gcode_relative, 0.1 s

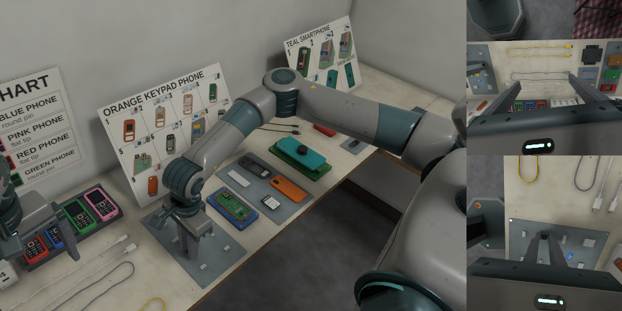R 519 125 823, 0 0 -100, 99 -13 0, 22. L 575 429 1027, 0 0 -100, 0 100 0, 128. Base. Camera 134 476 1616, 44 -59 -67, -78 -63 4

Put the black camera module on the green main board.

T1 G91 G1 X0.0 Y0.0 Z0.0 A0.0 B0.0 C0.0 S12.1
